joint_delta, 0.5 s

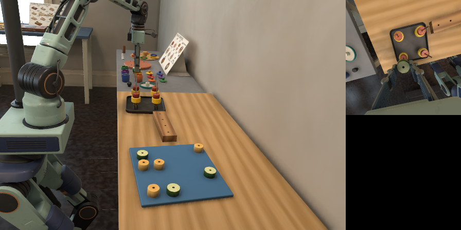R joints -54 31 -2 76 1 73 52, 372 446 197, 0 0 -100, -1 -100 0, 39. Torso joints 344. Base. Camera 278 -940 578, 20 89 -42, 98 -17 9

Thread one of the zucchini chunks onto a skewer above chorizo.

R501514501534500452500494 B500500500
